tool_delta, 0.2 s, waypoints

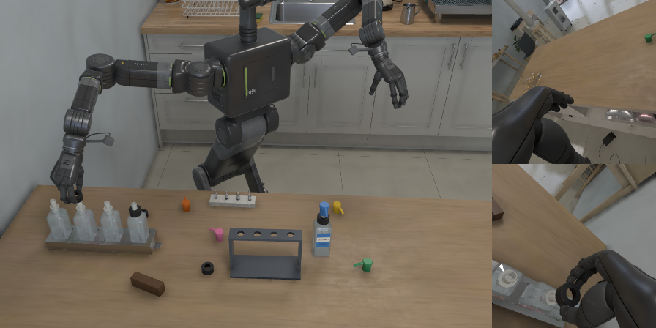R -534 938 1190, -12 98 15, -22 12 -97, 29, tips 15 22 124, 24 67 125, 6 66 126, -10 43 56, -22 41 51. L 457 826 1552, 0 100 0, -57 0 82, 96, tips 15 12 123, 21 -106 124, 4 -106 125, -13 -107 122, -28 -104 102. Base. Camera 2014, -1 57 82, 100 2 0

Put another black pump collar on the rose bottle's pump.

R501494500501500500485t501517496i499492498m500491496r500499500l501499501 L500500500500500500500 B500500500
